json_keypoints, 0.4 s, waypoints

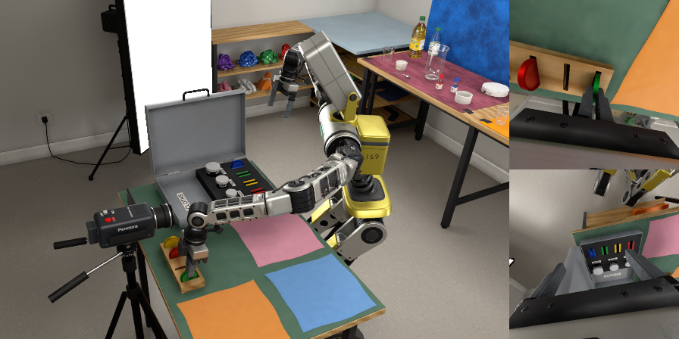R 267 -176 283, 22 13 -97, -49 87 1, 110. L 539 511 56, 15 8 -98, -46 89 0, 7. Base. Camera 350 1597 1130, 0 -84 -54, -100 -2 3
{"right": {"points": [240.4, -192.2, 399.0, 299.1, -233.1, 282.8, 235.2, -119.9, 283.4]}, "left": {"points": [520.5, 501.6, 174.6, 532.6, 523.3, 56.4, 545.1, 499.4, 56.4]}, "base": [0.0, 0.0, 0.000]}

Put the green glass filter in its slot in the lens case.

{"right": {"points": [240.5, -192.2, 399.5, 299.2, -233.1, 283.3, 235.3, -119.9, 283.9]}, "left": {"points": [520.3, 501.5, 204.5, 534.3, 520.3, 86.4, 543.4, 502.5, 86.4]}}
